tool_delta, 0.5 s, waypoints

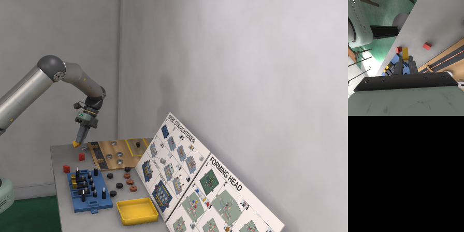R -371 700 1563, -26 87 -42, 38 49 78, 14. Base. Camera 807, 2 33 94, 100 -7 0

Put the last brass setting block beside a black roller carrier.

R397378563495465553486 B500500500
